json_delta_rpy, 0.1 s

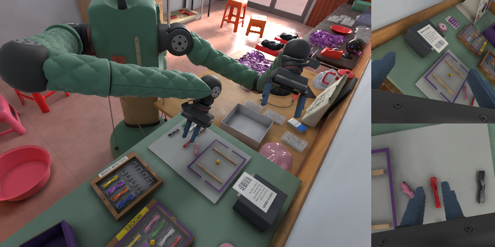R 560 237 51, 33 -34 -88, -71 -71 1, 26. L 616 519 234, 75 -40 -53, -32 -92 24, 110. Camera 1037 120 655, -67 14 -73, 15 99 6

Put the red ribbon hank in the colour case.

{"right": {"position": {"x": -0.2, "y": 0.1, "z": -3.8}, "rotation": {"roll": 0.2, "pitch": -0.1, "yaw": -0.2}}, "left": {"position": {"x": -0.3, "y": 0.0, "z": 0.2}}}
